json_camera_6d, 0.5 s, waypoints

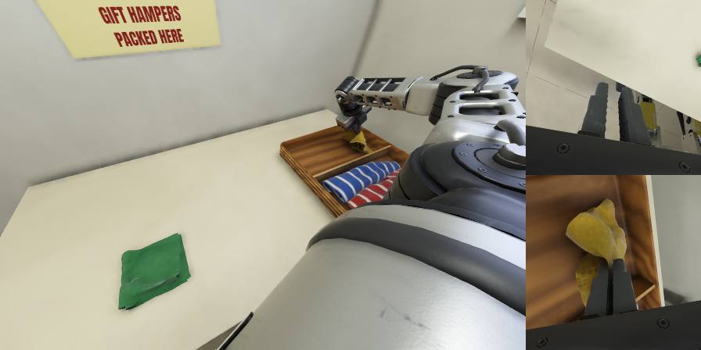R 374 -182 698, 53 38 75, 73 -66 -18, 3. L -427 249 134, 0 70 71, 75 -47 46, 14. Base. Head -43 46. Camera 473, 0 -70 -72
{"right": {"position": [0.374, -0.182, 0.698], "rotation": [-0.432, -0.642, 0.633, 0.727, -0.664, -0.177], "gripper": 0.003}, "left": {"position": [-0.427, 0.249, 0.134], "rotation": [-0.659, -0.535, 0.529, 0.752, -0.469, 0.463], "gripper": 0.014}, "base": [0.000, 0.000, 0.000], "head": [-0.751, 0.798]}

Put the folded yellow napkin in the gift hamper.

{"right": {"position": [0.345, -0.151, 0.709], "rotation": [-0.433, -0.642, 0.632, 0.685, -0.691, -0.233], "gripper": 0.000}, "left": {"position": [-0.427, 0.249, 0.134], "rotation": [-0.659, -0.535, 0.529, 0.752, -0.469, 0.463], "gripper": 0.014}, "base": [0.000, 0.000, 0.000], "head": [-0.750, 0.798]}
